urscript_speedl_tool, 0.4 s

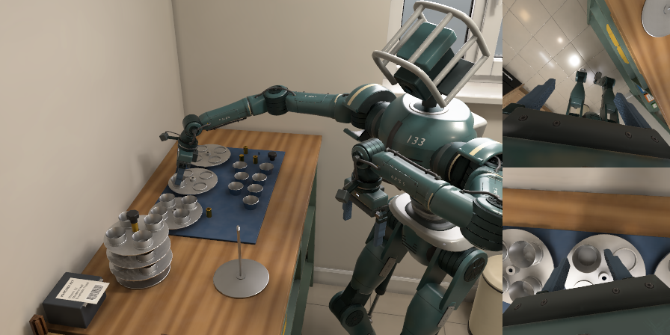R -294 958 1569, -33 94 -1, -8 -2 100, 64. L 245 786 1017, 0 100 0, -46 0 89, 110. Base. Camera 1021, -2 51 86, 100 4 0

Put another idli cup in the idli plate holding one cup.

speedl(in_tool([-0.098, -0.073, -0.083, 0.04, 0.00, -0.07]), a=5) # right
rq_move(106) # right
speedl(in_tool([0.000, 0.000, 0.000, 0.00, 0.00, 0.00]), a=5) # left
rq_move(0) # left
set_base([0.000, 0.000, 0.000])
